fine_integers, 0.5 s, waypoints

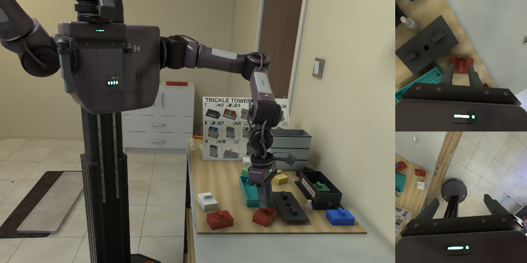R 408 -174 462, 0 0 -100, 0 -100 0, 110. L 517 291 75, 21 7 -98, 31 -95 0, 34. Base. Camera 1012 -377 584, -75 58 -34, 60 80 5
40811,-17381,46247,31408,-2,-23,11000,51667,29107,7531,-30493,-4846,-3360,3420,0,0,0

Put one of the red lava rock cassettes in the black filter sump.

40851,-17371,46237,31414,-4,-12,11000,51724,29149,5349,-30502,-4842,-3388,3420,-25,0,2
